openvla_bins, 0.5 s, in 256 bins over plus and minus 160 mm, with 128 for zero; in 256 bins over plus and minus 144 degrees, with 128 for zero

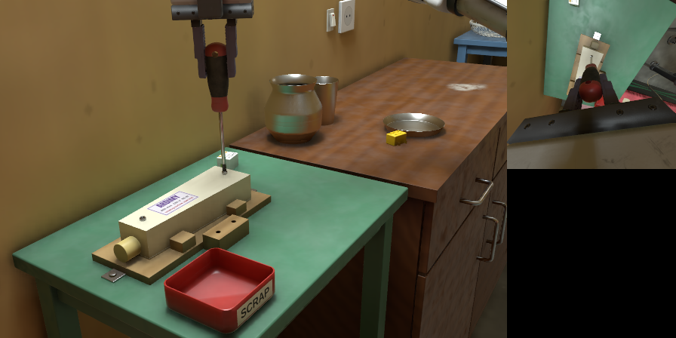R -53 -147 798, 3 92 39, 100 -1 -6, 31. Base. Camera 1179, -3 -92 -39

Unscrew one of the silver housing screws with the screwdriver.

133 127 129 126 77 106 50 128 128 128
